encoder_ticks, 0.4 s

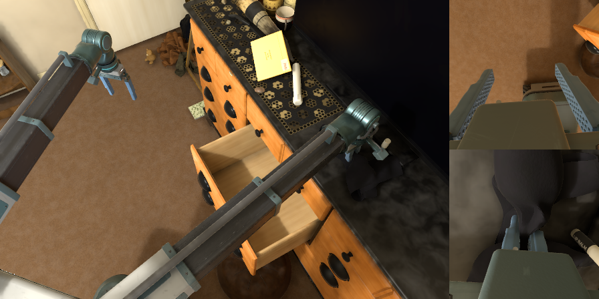R joints 33 200 186 -3 -79 -77, 746 -630 872, 14 -15 -98, 69 -69 20, 8. L joints 0 146 196 0 -90 0, 793 170 868, 0 0 -100, 0 -100 0, 80. Torso joints 618. Camera 177 -456 1755, 48 20 -86, 30 -95 -5
2420,200,186,2015,1151,1167,8,2048,146,196,2048,1024,2048,80,618

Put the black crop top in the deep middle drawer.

2406,165,152,1958,1349,1199,5,2048,146,196,2048,1024,2048,80,618
